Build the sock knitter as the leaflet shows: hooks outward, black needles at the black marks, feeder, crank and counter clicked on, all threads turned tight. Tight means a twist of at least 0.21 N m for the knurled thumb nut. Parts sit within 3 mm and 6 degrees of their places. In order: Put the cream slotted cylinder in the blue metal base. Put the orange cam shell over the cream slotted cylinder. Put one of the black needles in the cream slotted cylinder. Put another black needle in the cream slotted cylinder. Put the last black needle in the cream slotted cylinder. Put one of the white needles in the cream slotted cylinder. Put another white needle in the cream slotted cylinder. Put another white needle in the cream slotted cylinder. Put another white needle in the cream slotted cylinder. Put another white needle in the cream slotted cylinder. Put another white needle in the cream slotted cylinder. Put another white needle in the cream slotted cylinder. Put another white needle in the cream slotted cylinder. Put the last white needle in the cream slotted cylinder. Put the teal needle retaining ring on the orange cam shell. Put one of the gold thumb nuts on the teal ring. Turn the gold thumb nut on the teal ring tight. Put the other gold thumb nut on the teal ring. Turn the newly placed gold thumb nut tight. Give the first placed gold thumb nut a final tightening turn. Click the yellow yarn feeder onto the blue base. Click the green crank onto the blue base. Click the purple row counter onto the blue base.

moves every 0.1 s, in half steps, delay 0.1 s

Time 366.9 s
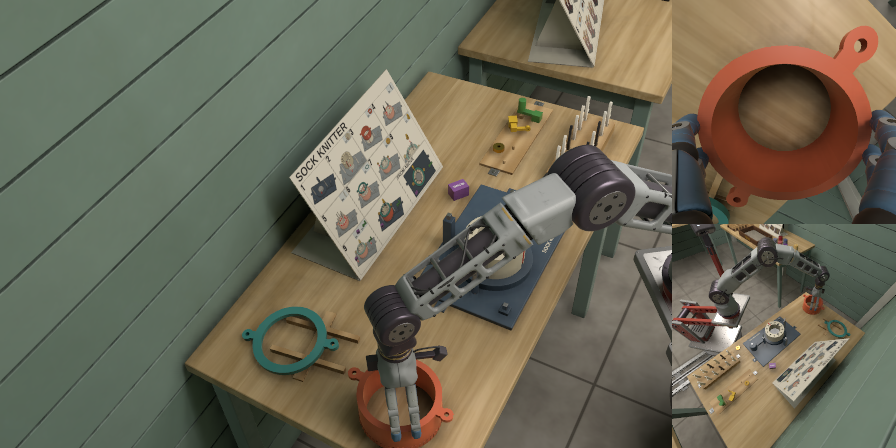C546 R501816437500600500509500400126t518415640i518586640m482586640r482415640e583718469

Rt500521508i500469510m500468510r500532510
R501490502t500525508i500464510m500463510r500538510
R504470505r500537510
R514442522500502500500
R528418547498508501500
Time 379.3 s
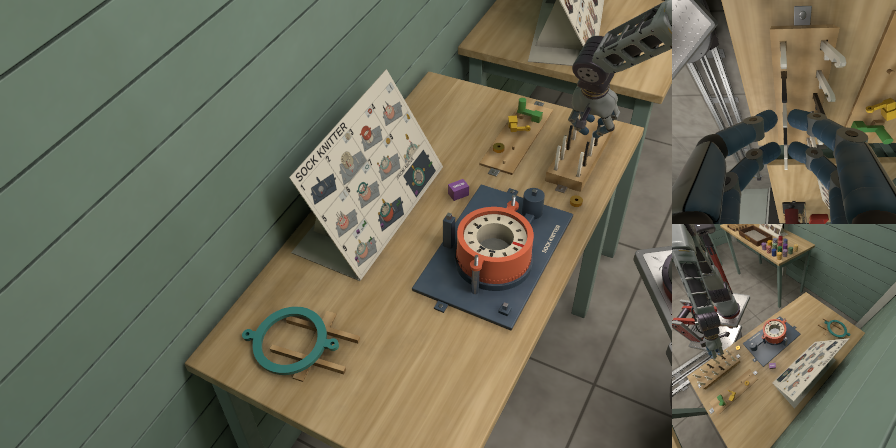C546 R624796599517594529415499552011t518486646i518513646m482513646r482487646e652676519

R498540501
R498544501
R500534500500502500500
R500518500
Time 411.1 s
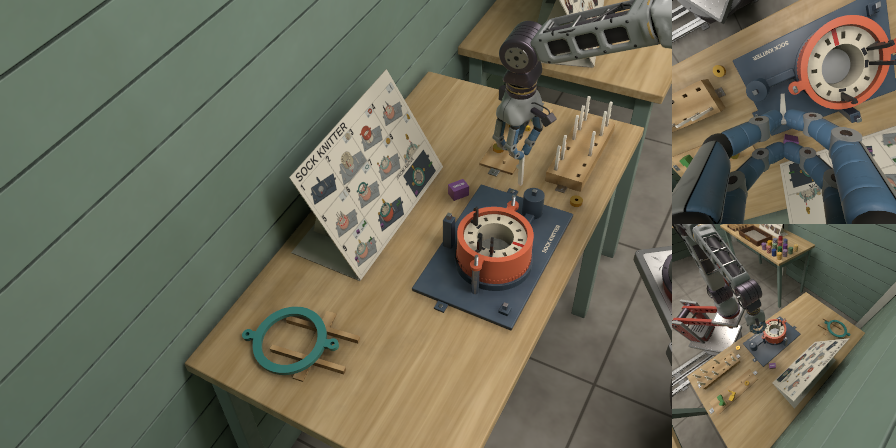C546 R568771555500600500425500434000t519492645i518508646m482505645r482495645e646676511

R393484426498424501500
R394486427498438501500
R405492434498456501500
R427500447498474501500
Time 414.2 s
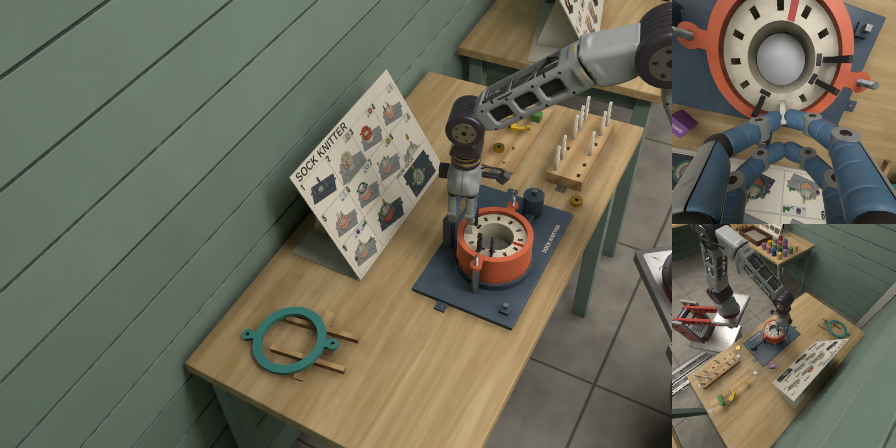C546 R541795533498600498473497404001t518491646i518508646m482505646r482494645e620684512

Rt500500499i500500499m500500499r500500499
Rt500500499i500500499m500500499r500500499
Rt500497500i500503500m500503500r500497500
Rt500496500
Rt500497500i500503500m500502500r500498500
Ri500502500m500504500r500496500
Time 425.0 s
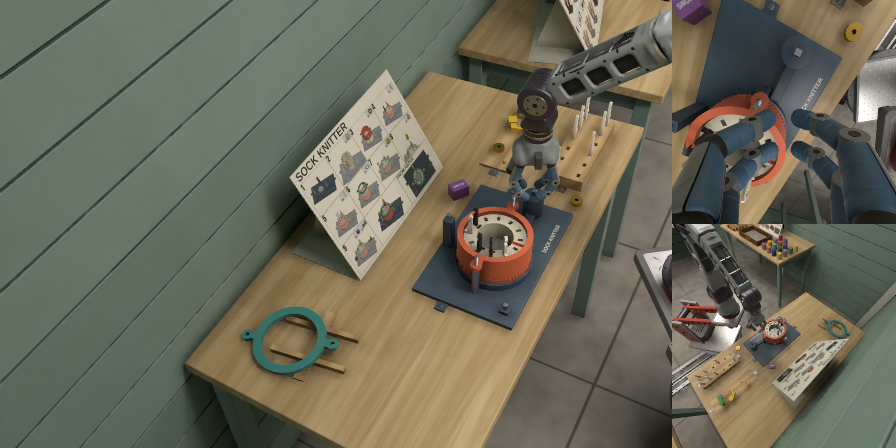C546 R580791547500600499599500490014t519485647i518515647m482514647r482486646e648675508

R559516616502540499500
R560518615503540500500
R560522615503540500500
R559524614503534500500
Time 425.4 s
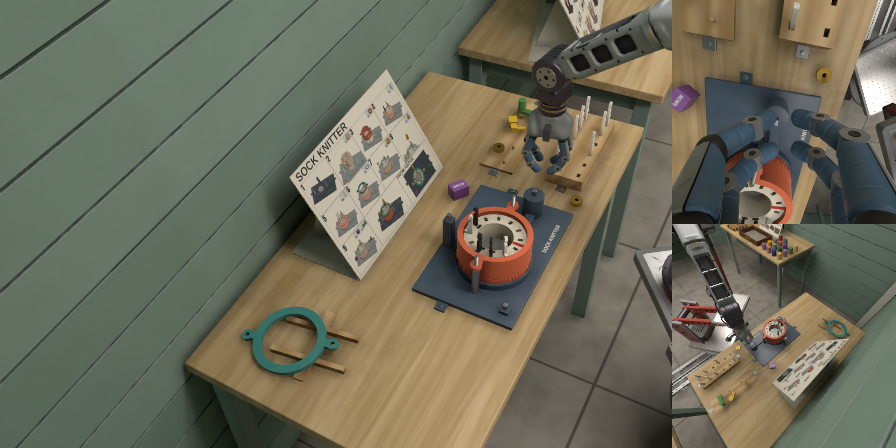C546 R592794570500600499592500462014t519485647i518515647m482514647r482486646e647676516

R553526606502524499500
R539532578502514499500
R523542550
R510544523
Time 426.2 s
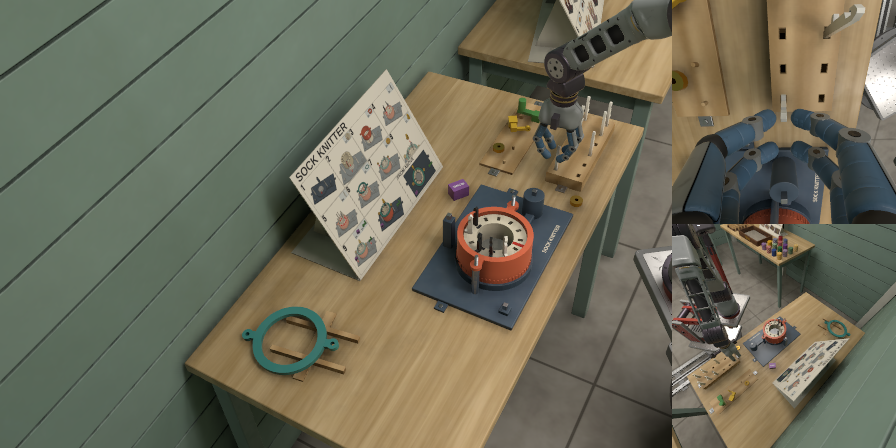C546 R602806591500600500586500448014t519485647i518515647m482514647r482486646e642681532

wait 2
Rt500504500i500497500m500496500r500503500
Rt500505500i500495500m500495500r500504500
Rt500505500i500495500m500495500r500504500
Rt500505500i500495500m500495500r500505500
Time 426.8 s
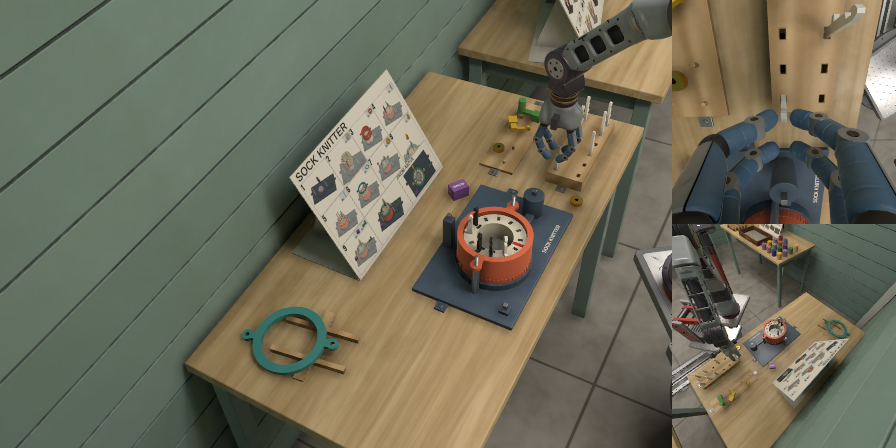C546 R602807591500600500586500448009t519488647i518513647m482512647r482488646e642681532

Rt500505500i500495500m500495500r500504500
Rt499500500i500499500m500495500r500505500
Rt500502499i500497499m500498499r500501500
Rt500511495i500484493m500487493r500513494
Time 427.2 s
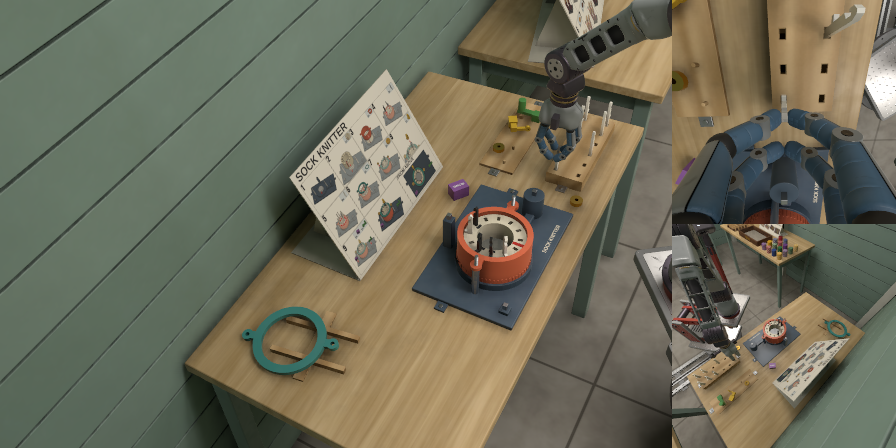C546 R602806591500600500586500448003t519491647i518510648m482507647r482492647e642681532

Rt500520489i500473484m500475484r500525485
Rt500526485i500465477m500468478r500532478
R500488500t500524485r500531479
R500466500t500524486
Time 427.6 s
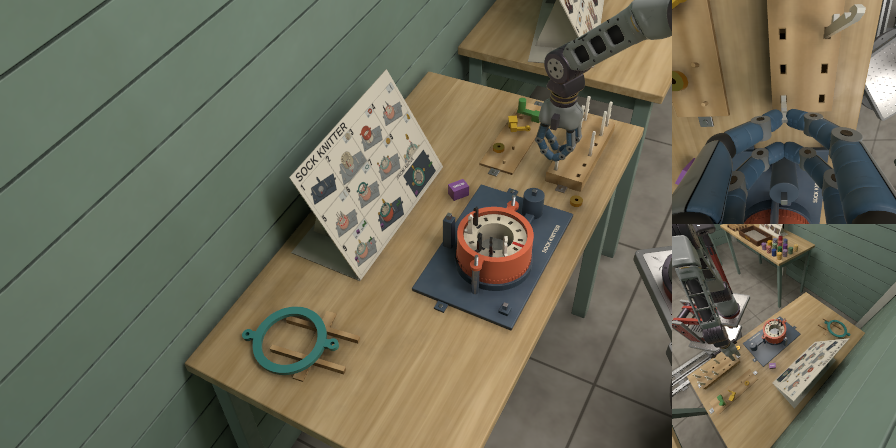C546 R602806591500600500586500448000t518493646i518509646m482505645r482495645e642681532

R494450495
R482444483
R463444465500490500500
R442444444500476500500
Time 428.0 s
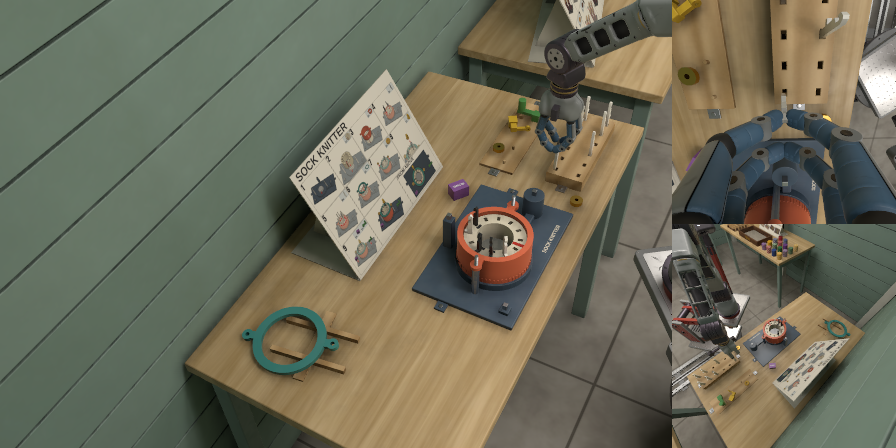C546 R601798589500600500586500448000t519493646i518509646m482504645r482495645e645679527

R424446427500464500500
R417448420500458500500
R415450419498454501500
R415452419498452501500
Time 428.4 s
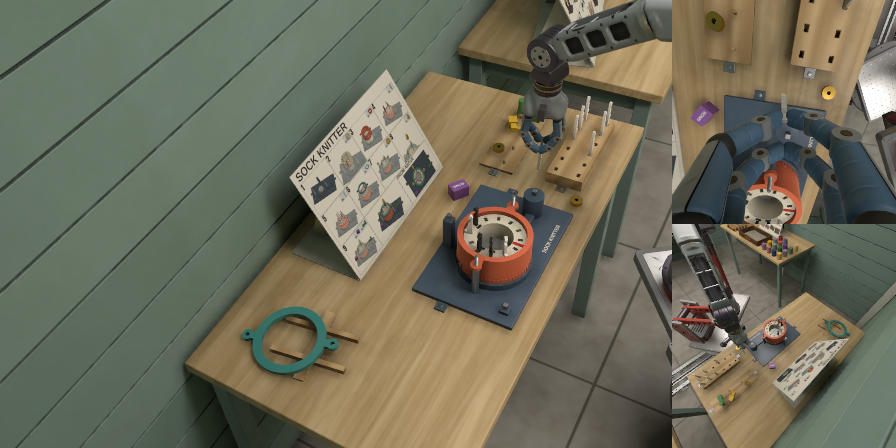C546 R587787576500600501595500468000t519493646i518509646m482504645r482495645e645677518

R415452419498450501500
R414454420498450501500
R415454422498454501500
R418458422498460501500
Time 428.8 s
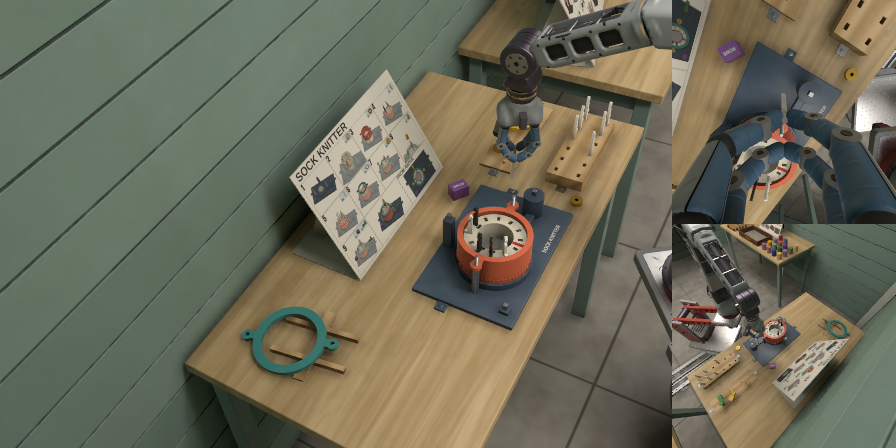C546 R570777559500600501600500502000t519493646i518509646m482504645r482495645e643676513

R429464431498470501500
R446472448499484498500
R466482468
R485492487498498501500
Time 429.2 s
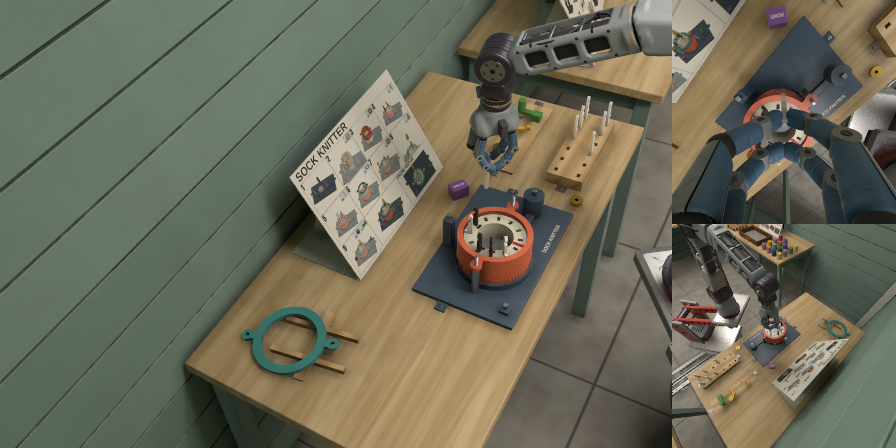C546 R556769545500600501597500524000t519493646i518509646m482504645r482495645e639677510

hold
hold
hold
R504522482499502498500
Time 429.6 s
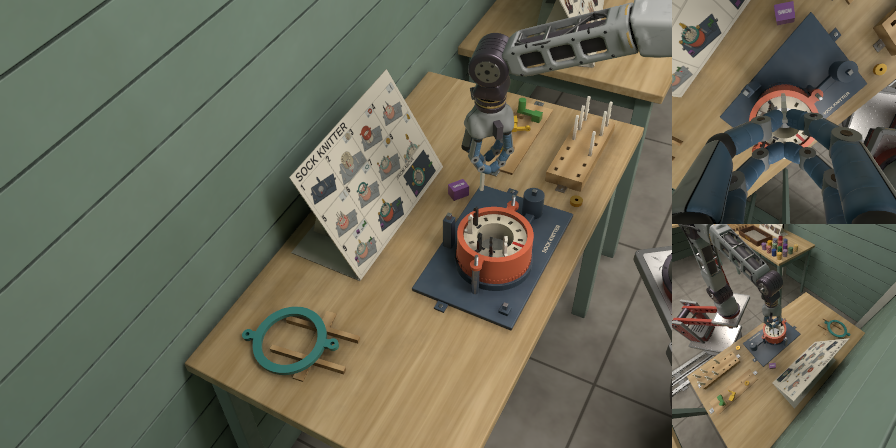C546 R554768543500600500597500525000t519493646i518509646m482504645r482495645e638677510

R506544465500502497500
R508560461
R507562472500500497500
R503556485
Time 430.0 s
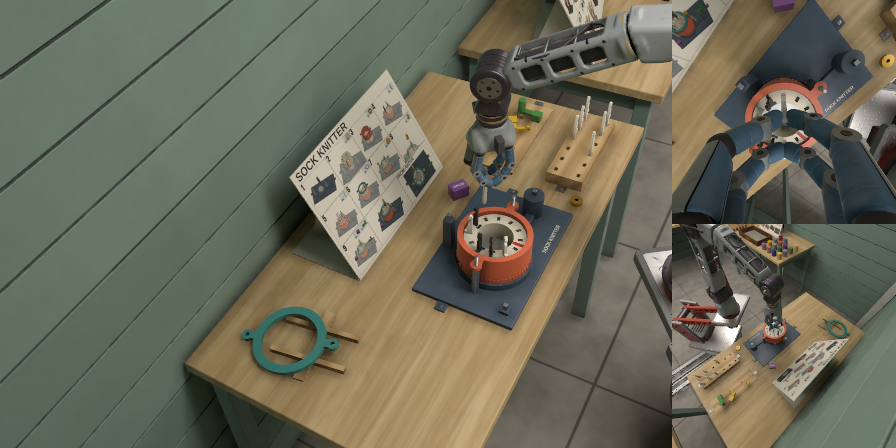C546 R555775538501600500597499524000t519493646i518509646m482504645r482495645e637677509

R501542494
R502530499
R500530500
R500540500
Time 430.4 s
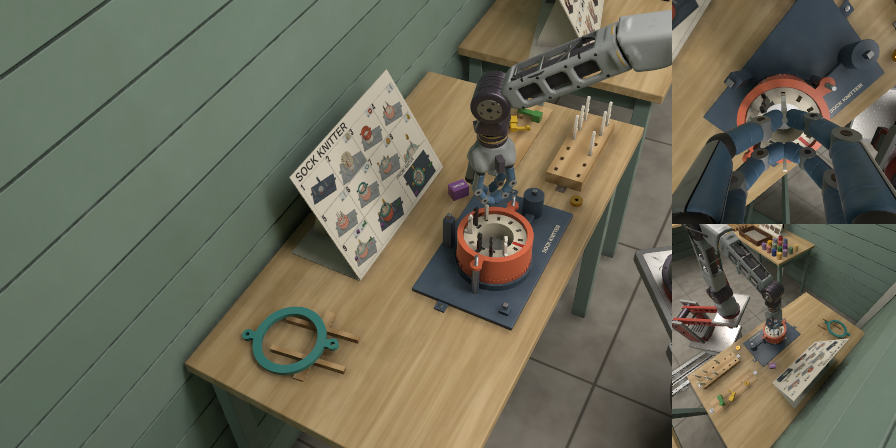C546 R555785536502600500597498524000t519493646i518509646m482504645r482495645e634678510

R500550500
R500546500
R500534500
R500516500
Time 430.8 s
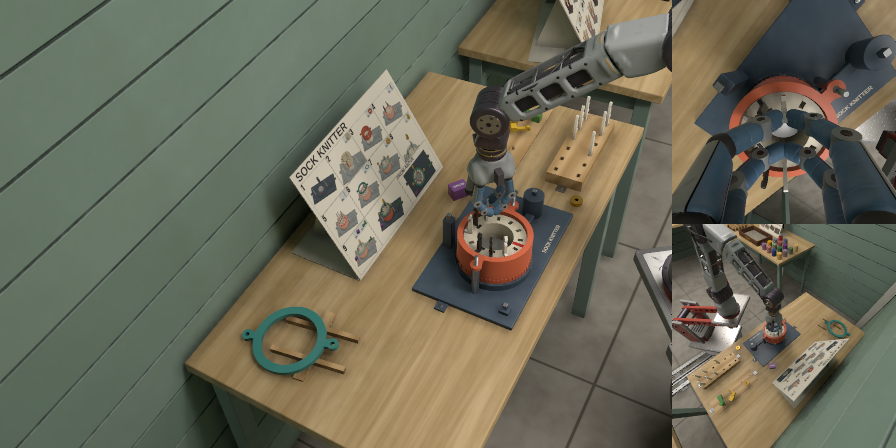C546 R555795536502600500597498524000t519493646i518509646m482504645r482495645e629680512

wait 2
R500502500t500512494i500481490m500483491r500516491
Rt500501500i500499500m500499500r500501500
Rt500499500i500501500m500501500r500499500
hold
Rt500499499i500500499m500500499r500500499
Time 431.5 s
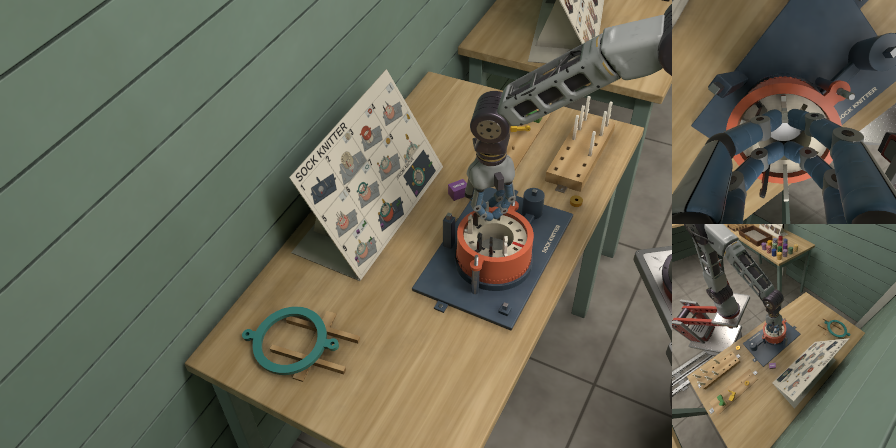C546 R555796536502600500597498524003t519492647i518511647m482506646r482493646e629680512

Rm500500499r500500499
Rt500495500i500504500m500504500r500496500
Rt500494500i500505500m500506501r500495501
Rm500506501r500495501
Rt500498500i500501500m500505501r500496501
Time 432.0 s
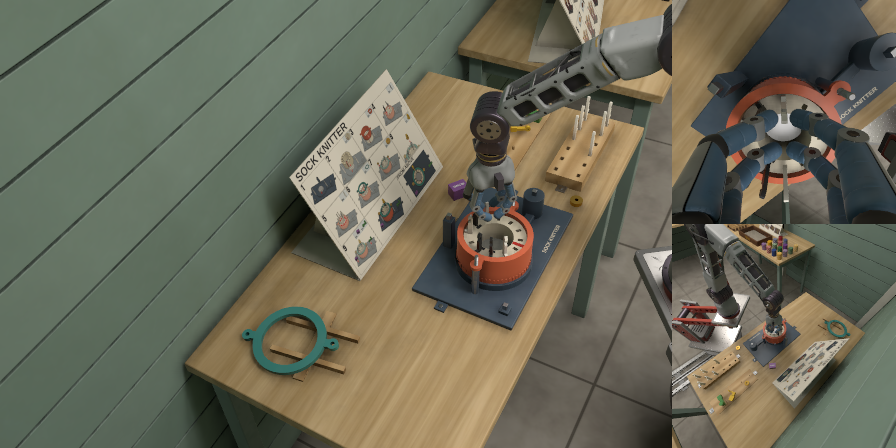C546 R555796536502600500597498524014t519486646i518515646m482511646r482488646e629680512

R500488500
R501468502
R515460516500496500500r500499500
R539470538500490500500
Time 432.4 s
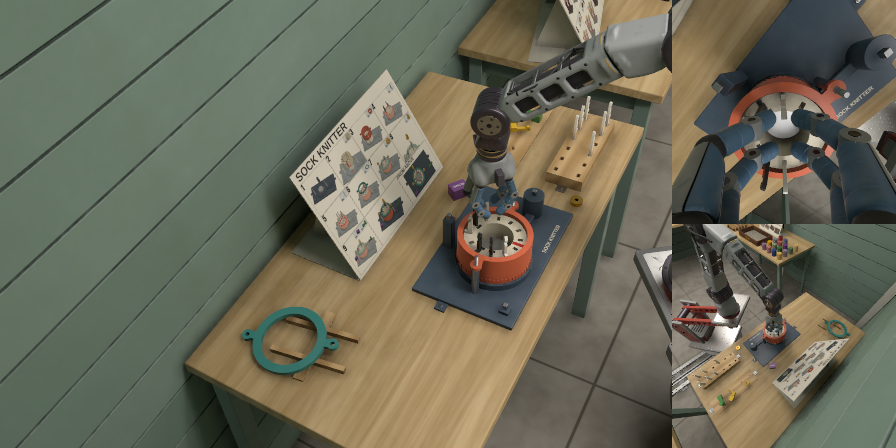C546 R556792537502600500597498524014t519485646i518515646m482514646r482486646e630680511

R566486563500470500500
R585496581498442501500
R594502590498420501500
R592506588500408500500
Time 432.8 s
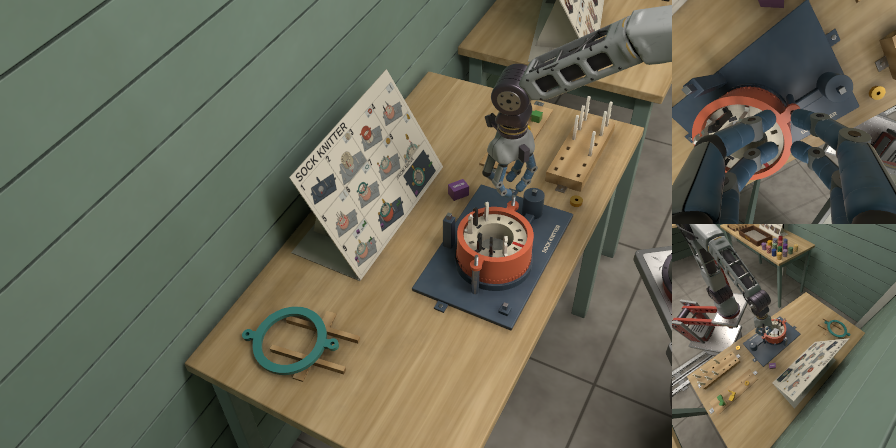C546 R569789550501600500587499550014t519485646i518515646m482514646r482486646e639677512

R588506586500402500500
R587508584500400500500
R589510583500400500500
R587512584500400500500
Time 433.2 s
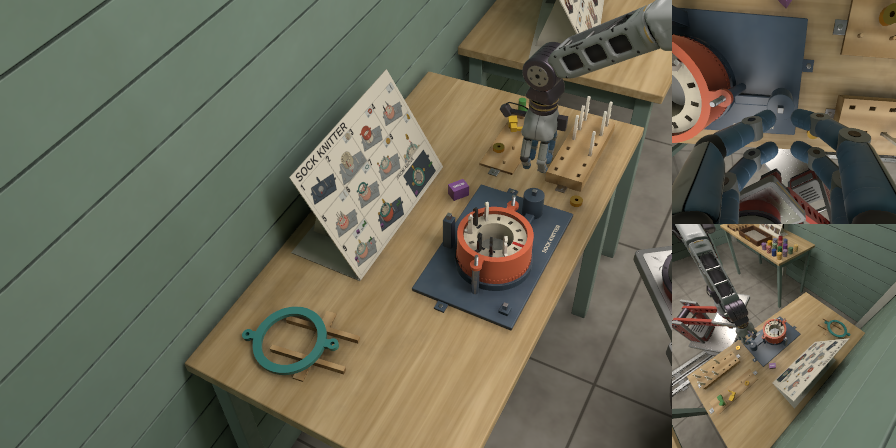C546 R588791568500600500536500593014t519485646i518515646m482514646r482486646e646676515

R587512584500400500500
R587512584500402500500
R587514584502402499500
R587516584502400499500
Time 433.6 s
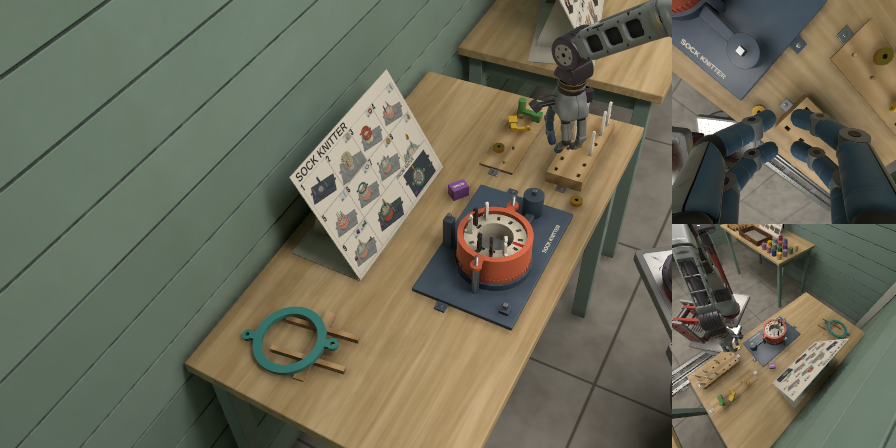C546 R605793585500600499469501595014t519485646i518515646m482514646r482486646e649677520

R588518586501406502500
R591520589500420500500
R582528581502442499500
R561534559502468499500
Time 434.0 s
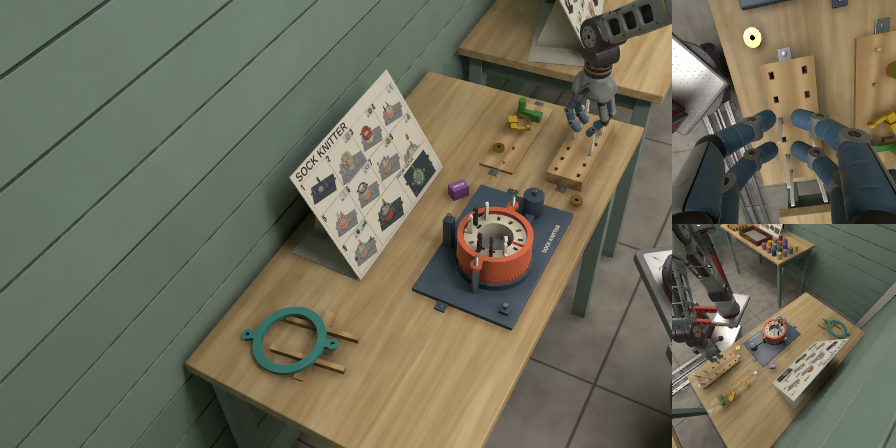C546 R624797603499600499420500560014t519485646i518515646m482514646r482486646e651679530

R534540535502486499500
R514542515
R502536503
hold
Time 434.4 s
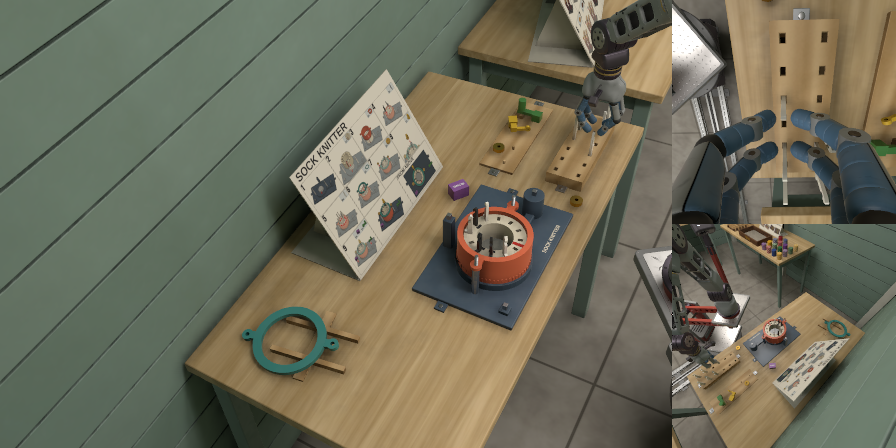C546 R630805609499600500415500552014t519485646i518515646m482514646r482486646e652682539

hold
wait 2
Rt500501500i500499500m500499500r500501500
Rt500504500i500495500m500495500r500505500
hold
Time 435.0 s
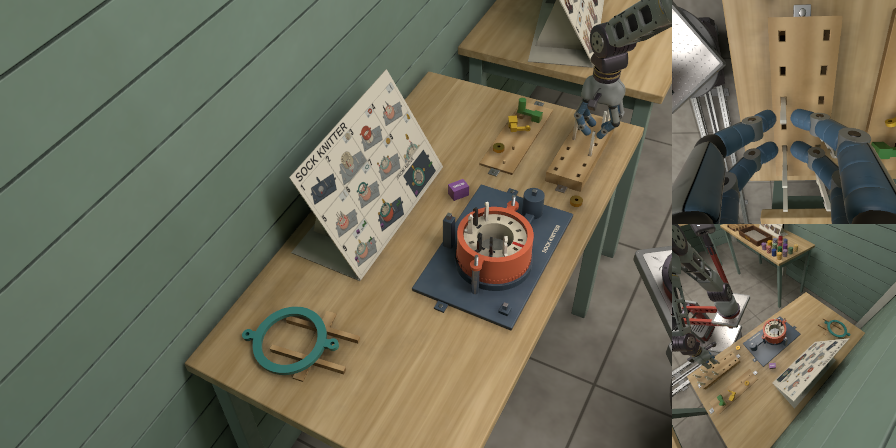C546 R630806609500600500415500552013t519486646i518514646m482514646r482486646e651682540

Rt500504500i500495500m500495500r500505500
Rt500504500i500495500m500495500r500505500
Rt500504500i500495500m500495500r500505500
Rt500499500i500500499m500495500r500505500
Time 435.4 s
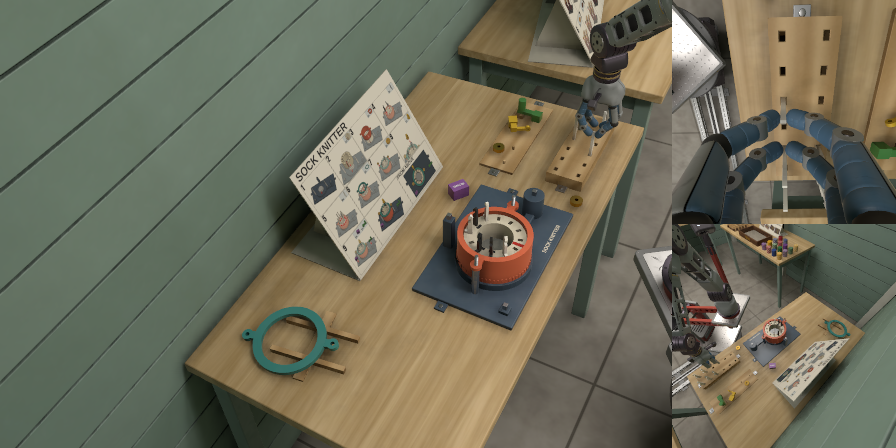C546 R630806609500600500415500552004t519490647i518510647m482508647r482492647e651682540

Rt500508496i500487493m500488494r500512494
Rt500517490i500474485m500477485r500523485
Rt500524486i500467479m500468477r500532477
R500496500t500523487m500469479r500530479
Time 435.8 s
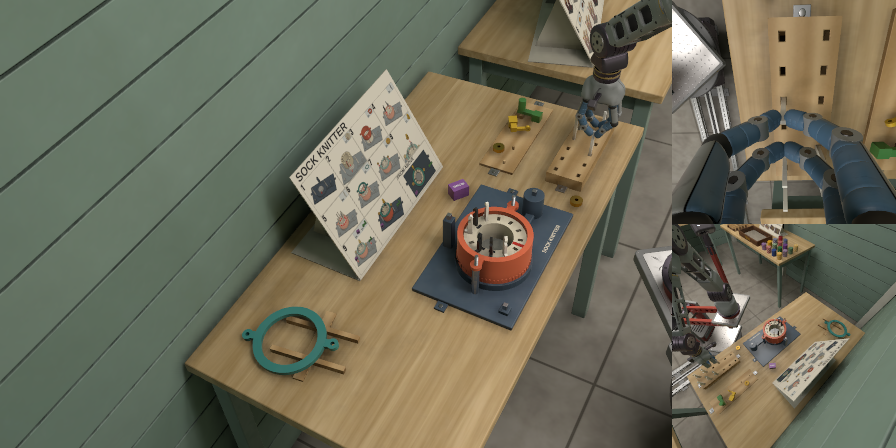C546 R630806609500600500415500552000t519491646i518508646m482505645r482495645e651682540

R500478500m500470480
R499456498
R491448484500502500500
R479452466500506500500
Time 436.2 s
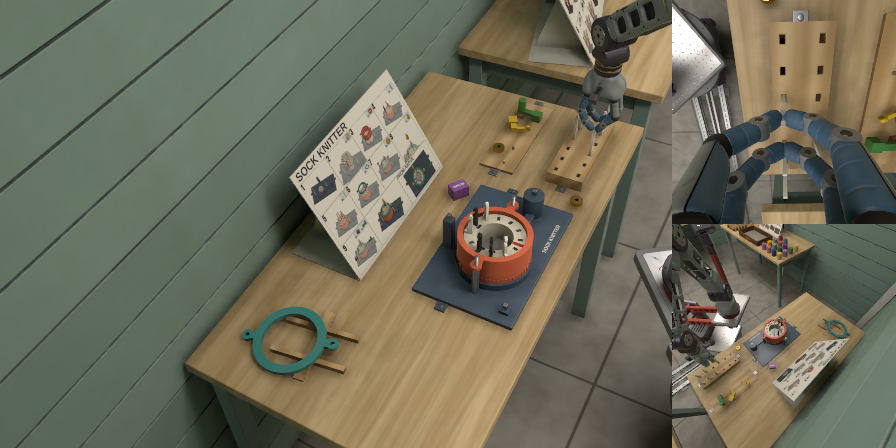C546 R630801609500600500415500552000t519492645i518507645m482505645r482495645e652681538

R461458436500516500500
R447460414500530500500
R437462397500548500500
R434464394498562501500
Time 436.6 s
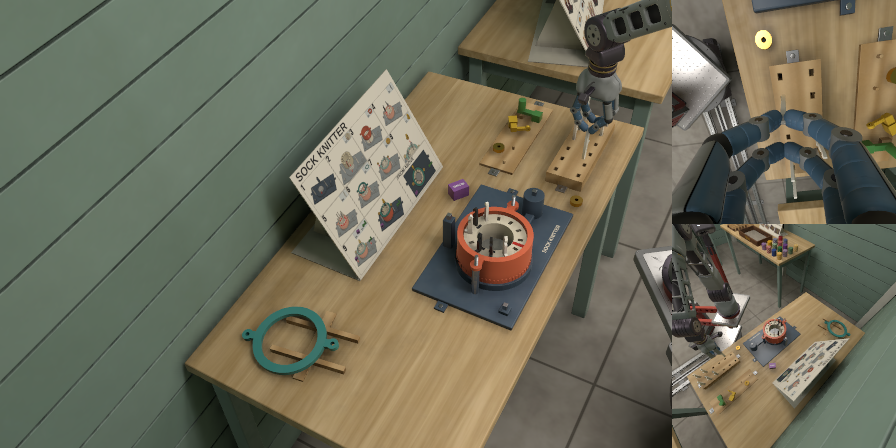C546 R621792595500600501424499564000t519492645i518507645m482505645r482495645e653677525

R433464393498572501500
R433466393498574501500
R433468393498576501500
R433468393498576501500
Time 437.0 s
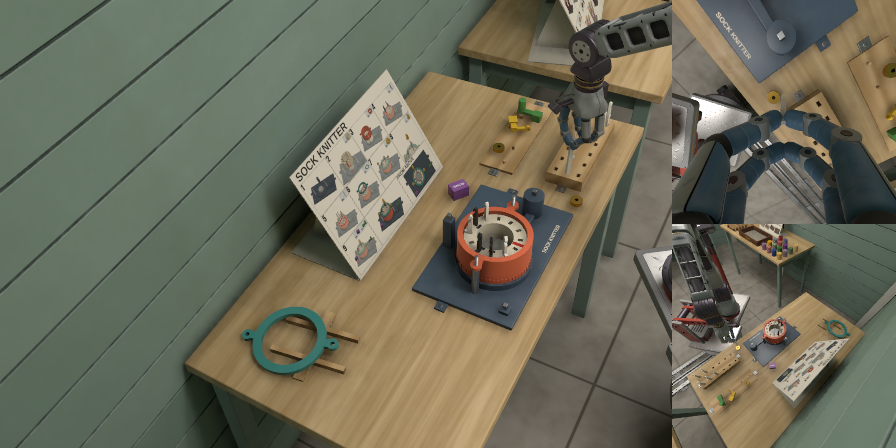C546 R608785573500600501463499593000t519492645i518507645m482505645r482495645e657674509

R432468391498576501500
R432468391498574501500
R432470391498574501500
R432470391498574501500
